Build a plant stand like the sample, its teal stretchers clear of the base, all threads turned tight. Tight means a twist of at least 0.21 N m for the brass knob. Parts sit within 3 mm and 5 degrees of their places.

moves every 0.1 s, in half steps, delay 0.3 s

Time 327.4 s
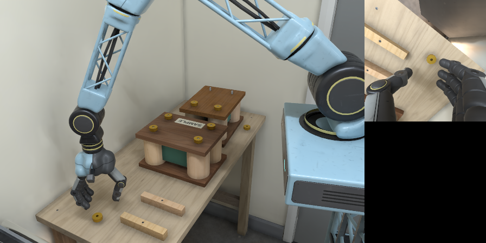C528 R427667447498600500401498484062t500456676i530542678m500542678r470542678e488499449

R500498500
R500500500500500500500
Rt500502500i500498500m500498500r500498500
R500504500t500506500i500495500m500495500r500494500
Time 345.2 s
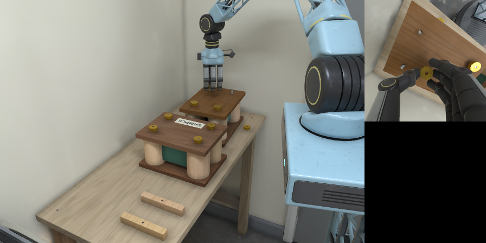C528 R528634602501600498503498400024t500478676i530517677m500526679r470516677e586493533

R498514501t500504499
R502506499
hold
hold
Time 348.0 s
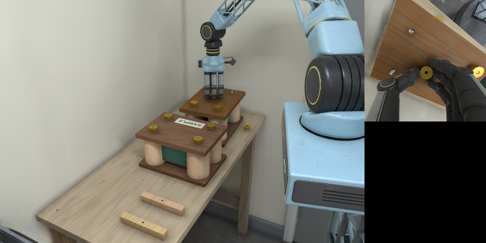C528 R528640600501600498503498400029t500475676i530520677m500528680r470519677e586496535

Rm500503499
Rr500505500
hold
hold
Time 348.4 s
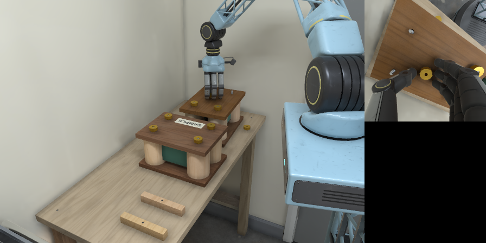C528 R528640600501600498503498400048t500464676i530533678m500535678r470533678e586496535

Ri500501500
hold
R500502500
hold
R500504500
R500504500501500502500
R500506500
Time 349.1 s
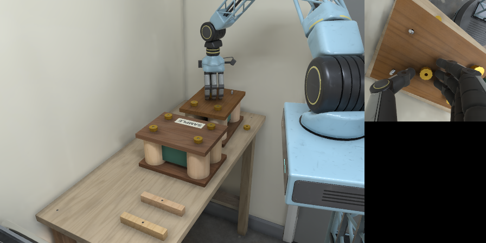C528 R528640600501600498503498400048t500463676i530534678m500535678r470534678e586496535

R500506500498502501500
hold
hold
Rt500500501i500499500m500499500r500499500
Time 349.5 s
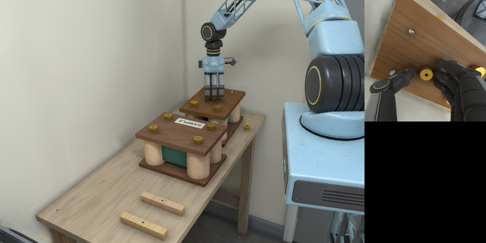C528 R528640600500600498502498400048t500464675i530534678m500535678r470534678e586496535

Rt500503501i500495500m500496500r500496500
R499504498t500507501i500492500m500492500r500492500
Rt500510500i500489500m500490500r500489500
R500506496t500513500i500489500m500489500r500488500
Rt500512500i500495500m500494500r500495500
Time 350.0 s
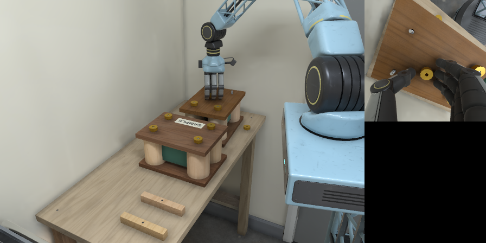C528 R528640600500600498502498400043t500465676i530531678m500532678r470531678e586496535

Rt500506500i500495500m500502500r500495500
Rt500502500i500499500m500499500r500499500
Rt500511496i500494498m500492498r500494498
Rt500520491i500490496m500487496r500490496
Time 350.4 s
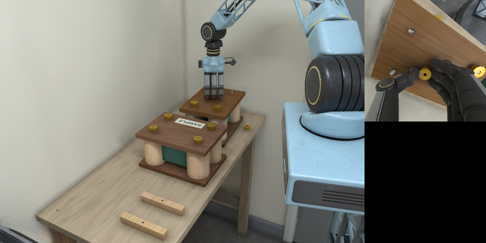C528 R528640600500600498502498400028t500474677i530521678m500526678r470521678e586496535

Rt500523490i500489496m500486496r500489496
R499504498i500492497m500485495r500492497
R496504498t500516494i500496499m500482495r500496499
R495504496t500512496m500480494
Rt500511497i500500501m500481495r500500501
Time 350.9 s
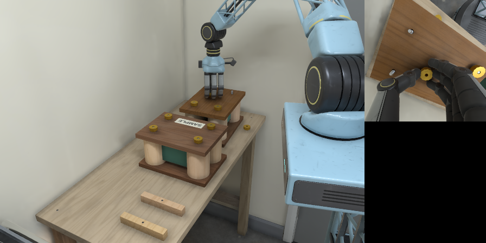C528 R528641600500600498502498400023t500481673i530511674m500528679r470511674e586496536

Rt500510497i500501501r500501501
R498504497t500509497i500502501m500483495r500502501
Rt500508497i500502501m500486496r500502501
Rt500506498i500503501r500503501
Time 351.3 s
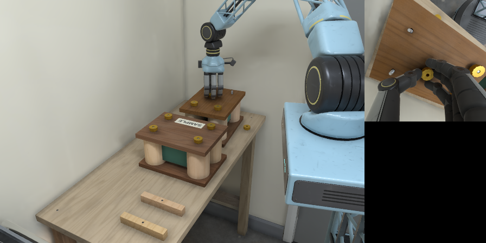C528 R528641600500600497502497400023t500481674i530510675m500528679r470509675e586497536

Rt500504499i500503501m500487497r500503501
Ri500503501m500485496
Rm500486496
hold
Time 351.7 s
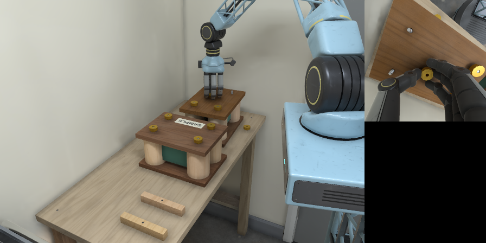C528 R528641599500600497502497400024t500480675i530512676m500527679r470512676e586497536

Rt500506498
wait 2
R498500501
R498492501
R495482512t500508498i500499500m500485496r500499500
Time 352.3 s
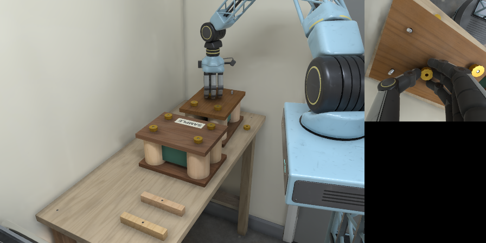C528 R528641599500600497502497400024t500479675i530514676m500526679r470513676e586496535

R493470527
R487466549
R480470569t500508498m500487497
R479480575t500507498m500488497r500501501
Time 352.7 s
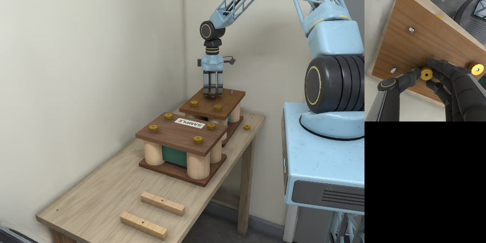C528 R527637602500600497502497400024t500478675i530514676m500526679r470513676e586496535

R483492566t500505498i500501500
R490498545t500504499m500489497r500502501
R495502524t500503499i500502501m500490497r500502500
R501502509i500502501m500491497
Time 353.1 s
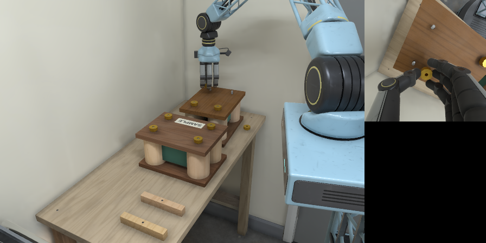C528 R523633617500600497502497400024t500478676i530513676m500526679r470513677e583503540

R501500502r500502500
Rm500491497
Rm500490497
Rt500506498r500499500
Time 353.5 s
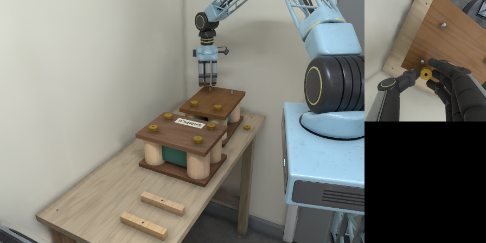C528 R523633619500600497502497400025t500477676i530515677m500525679r470515677e582506541

R505500501t500507498i500499500
R512502505
R518504508
R523504507
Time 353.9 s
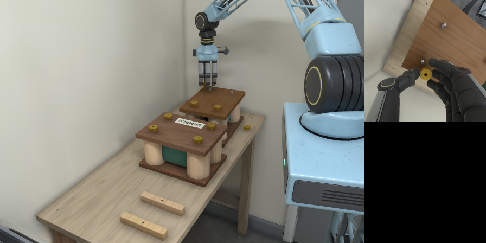C528 R523633619500600497502497400025t500477676i530515677m500525679r470515677e582505541

R523506507t500505498i500501500
R521506508m500491497
R513508506r500501500
R505508504m500490497
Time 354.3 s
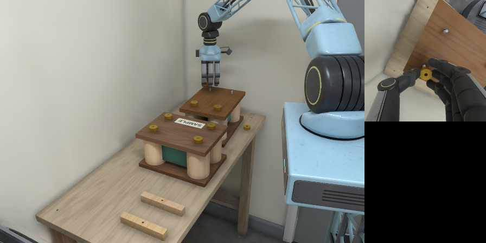C528 R527634621500600497502497400025t500477676i530514677m500525679r470515677e585506542

R499508498t500506498r500499500
R497508499t500508498i500499500m500489497
R497510499
R499510498
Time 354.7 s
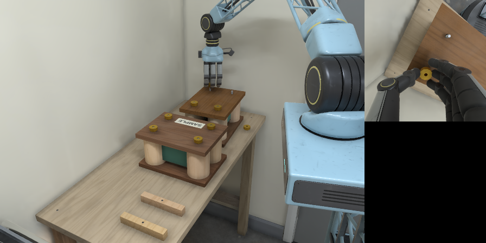C528 R529636622500600497502497400025t500476676i530515677m500525679r470515677e585507542

R499510498t500506498m500490497
Rr500501500
Rt500505499i500501500
Rm500491498
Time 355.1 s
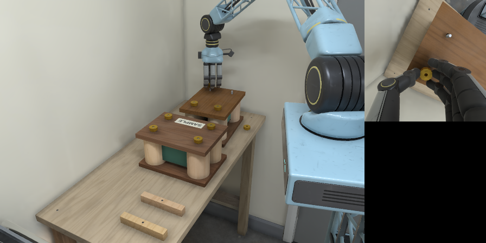C528 R529637622500600497502497400024t500477676i530514677m500525678r470514677e585508543

hold
hold
Rt500506498m500490497
R498506497
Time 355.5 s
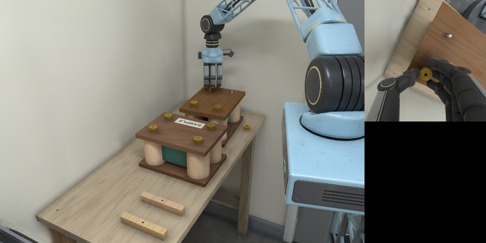C528 R529637622500600497502497400025t500476676i530515677m500525678r470515677e585508543

R500506496
R501506497
Rt500507498i500499500r500499500
R501504502t500508498
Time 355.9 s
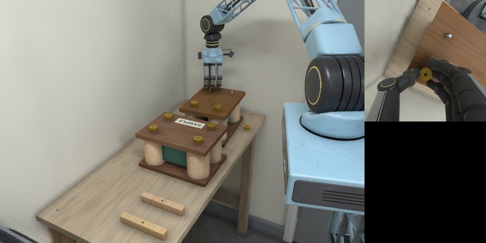C528 R529637621500600497502497400024t500476676i530515677m500524678r470515677e585508543

R499504503
Rt500507498
R497504502
R496504500t500504499i500501500m500490498r500501500
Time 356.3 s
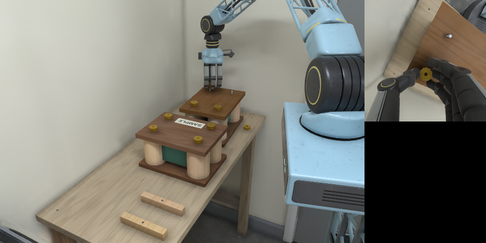C528 R529638622500600497502497400024t500477676i530515677m500525678r470514677e585508543

R495504499
R496502498m500491498
R500500496t500503499
R501500495r500501501
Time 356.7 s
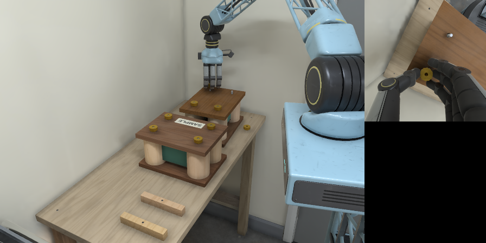C528 R528638622500600497502497400025t500477676i530515677m500525679r470514677e585509543

R504500495i500501500
R506500499t500505498r500501500
R507500500
R506500503t500506498
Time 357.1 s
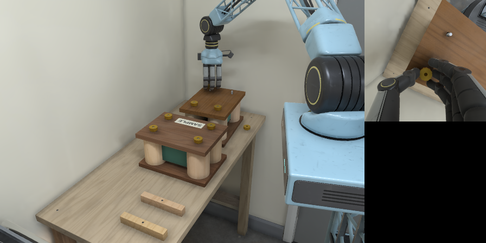C528 R528638621500600497502497400025t500476677i530515677m500524679r470516678e585508543

R506500506t500507498i500499500m500491498r500499500
R501500506t500509497i500498499m500490497
R499500505r500498499
R499500503t500507498r500499500
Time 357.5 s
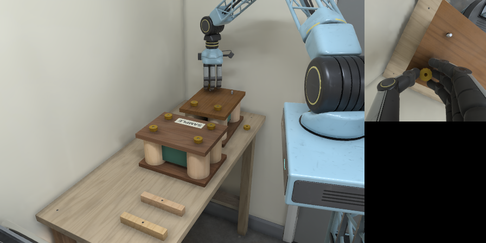C528 R529638622500600497502497400025t500476676i530516677m500525679r470516677e585508543

R501500497t500505499m500489497
Rt500504499
hold
R502500499t500504499i500501501m500490497r500501500
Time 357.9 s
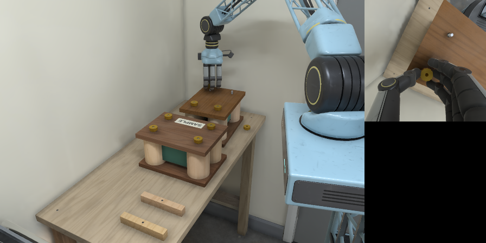C528 R528638622500600497502497400025t500478676i530515676m500526679r470514677e585509543

Rm500491497
Rt500503499
R500500500i500501500m500492498r500501500
R497500499
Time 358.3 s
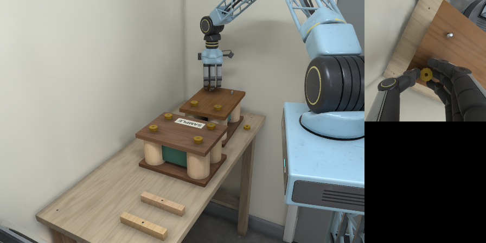C528 R528638622500600497502497400025t500477676i530515677m500525679r470515677e585508543

R496500500
R495502499t500505498m500491497
R496504500i500499500
R497504499t500506498m500490497r500499500
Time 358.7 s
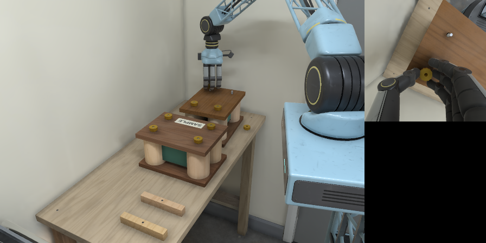C528 R528638622500600497502497400025t500476676i530516677m500525679r470516677e584509543

Rt500507498
Ri500499499
Ri500499500
hold
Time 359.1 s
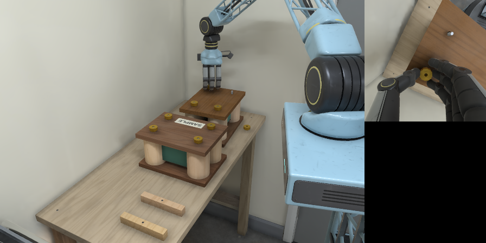C528 R528639622500600497502497400025t500477676i530515677m500525679r470515677e584509543

Rt500506498m500491498
R499502498503502501500t500503499m500496499
R499504498505506501500t500499500m500500499
R501504497504532500500i500501500m500500499r500501500
R500504496503566498500m500499500
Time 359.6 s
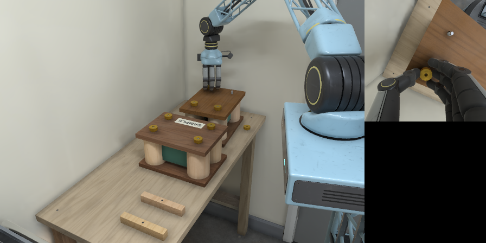C528 R528639622500600498502498400025t500477676i530515677m500525679r470515677e584509543

R498502497502588499500m500499500
R498498497502596499500t500501500
R500498496500600500500
R498498497499600498500t500502500m500498500
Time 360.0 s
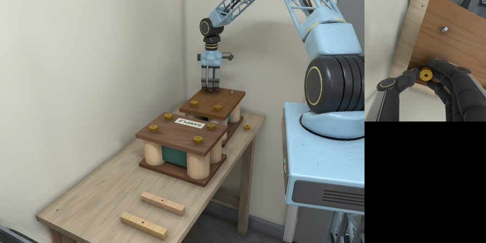C528 R527640621500600500471500404028t500475676i530515677m500527679r470515677e579505541

R498500497499600498500t500503499
R496498498502600499500
R495500496502602499500e460492486
R495500496500602500500t500504499
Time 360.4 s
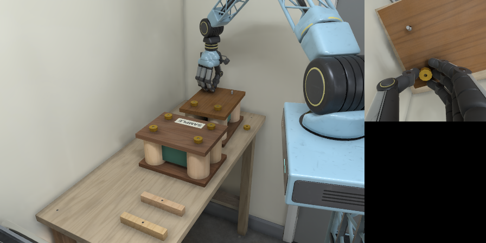C528 R527640621500600500412500453028t500474677i530515677m500526679r470516677e570503538

R495500499499604498500m500498500
R493498500501604497500t500505499
R493498500502604499500
R494498501502604499500t500506498m500499499
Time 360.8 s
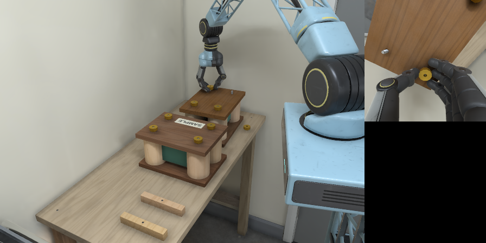C528 R527640620500600500403500524028t500474677i530515677m500526679r470516677e562501535

R495498503500604500500
R495498503500604500500t500506498
R497498502502604499500t500507498
R498498504501602497500
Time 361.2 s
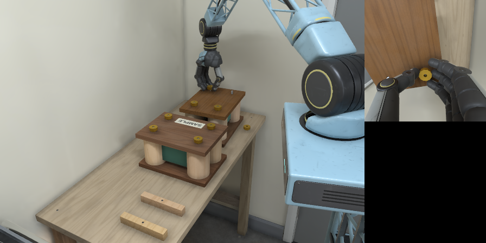C528 R526640620501600500437500578027t500474677i530515677m500525679r470516677e552502532

R498498504502602499500m500499500
R498500504502604499500
R502498503502604499500t500507497
R502498503500602500500
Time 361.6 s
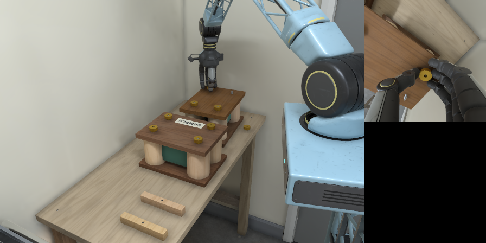C528 R525640621500600500514500599026t500475677i530515677m500525678r470516677e543503529

R501500502500602500500
R503500501499600498500m500497500
R503500501501600497500
R503498501502600499500m500496499
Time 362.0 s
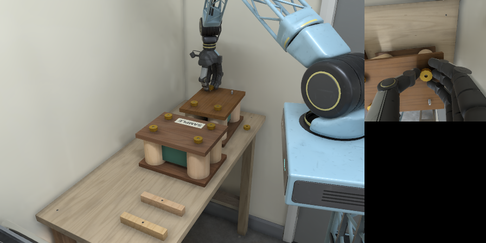C528 R525640621500600500571501571026t500477676i530515677m500526679r470516677e535506526

R502498499502600499500t500504499m500495499
R502500496500598500500m500494498
R501498497500598500500t500503499
R500498496500598500500t500503499m500493498
